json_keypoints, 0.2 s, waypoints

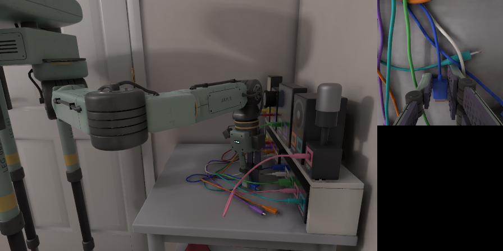R 734 15 20, 6 -5 -100, 71 71 0, 19. Base. Camera 659 -620 350, -14 96 -26, 99 13 -4
{"arm": {"points": [727.1, 21.1, 139.3, 720.5, 0.8, 19.6, 748.2, 28.3, 19.8]}, "base": [0.0, 0.0, 0.000]}

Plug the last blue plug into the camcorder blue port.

{"arm": {"points": [727.4, 21.2, 138.8, 727.3, 7.3, 19.2, 741.5, 21.5, 19.2]}, "base": [-0.1, 0.0, 0.000]}
